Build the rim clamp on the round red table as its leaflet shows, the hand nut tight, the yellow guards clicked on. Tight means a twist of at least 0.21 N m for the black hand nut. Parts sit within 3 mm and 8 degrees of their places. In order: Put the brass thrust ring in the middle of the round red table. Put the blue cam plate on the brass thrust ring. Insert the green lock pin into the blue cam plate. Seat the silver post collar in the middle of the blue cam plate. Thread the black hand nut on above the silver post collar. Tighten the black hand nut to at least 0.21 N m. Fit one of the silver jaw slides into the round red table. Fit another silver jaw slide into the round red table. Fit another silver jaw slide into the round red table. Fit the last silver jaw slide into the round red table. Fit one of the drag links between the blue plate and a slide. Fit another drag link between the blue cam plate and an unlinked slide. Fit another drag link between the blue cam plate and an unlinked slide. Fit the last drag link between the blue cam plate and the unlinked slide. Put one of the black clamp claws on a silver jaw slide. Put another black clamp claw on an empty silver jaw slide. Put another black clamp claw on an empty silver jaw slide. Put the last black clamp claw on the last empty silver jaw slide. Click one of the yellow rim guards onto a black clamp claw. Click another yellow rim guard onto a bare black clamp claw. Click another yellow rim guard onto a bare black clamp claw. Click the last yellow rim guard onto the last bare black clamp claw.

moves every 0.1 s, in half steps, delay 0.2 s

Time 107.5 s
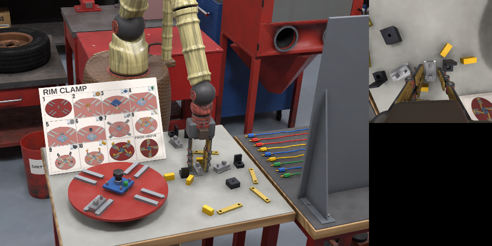C528 R524754648500600499403500477039e492598700

hold
hold
hold
hold
hold
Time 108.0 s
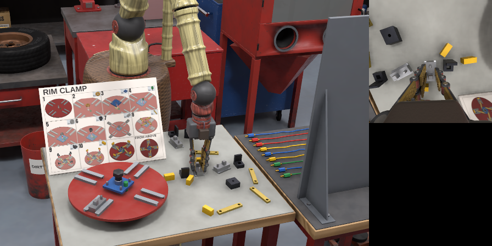C528 R524754648500600500403500477023e492598700

hold
R496474501500506500500
R491450501500512500500
R476422497499522498500
R455410497500532500500
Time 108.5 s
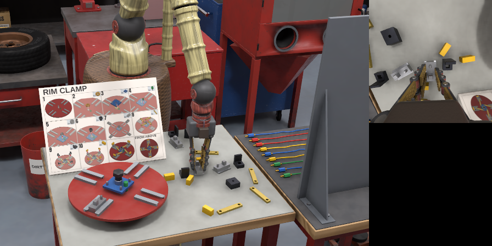C528 R524751647500600499402500480023e492597700

R425420492500538500500
R400446487500544500500
R383472484501546502500
R381490484501544502500
R387502486501540502500
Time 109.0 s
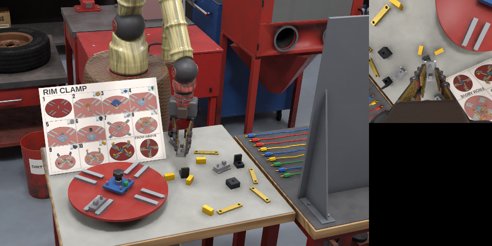C528 R505733646501600499401501514023e479584708

R400508490499534503500
R430516492499524503500
R462520497498512501500
R486514500498504501500
R496502501
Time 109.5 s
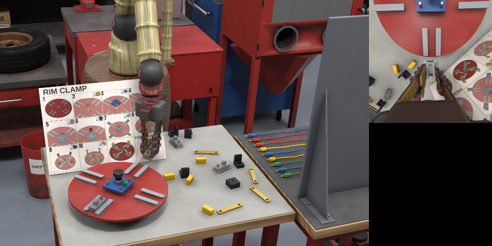C528 R480736642500600500410500543023e466583706

hold
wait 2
R499496503
hold
hold
R499496503
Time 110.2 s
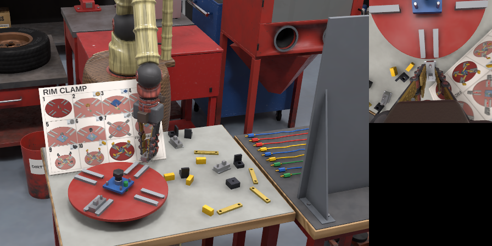C528 R479738642500600499410500544023e465584705

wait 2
R499502498500502500500
R497508495503502501500
R497508495
R497502495
R495498496
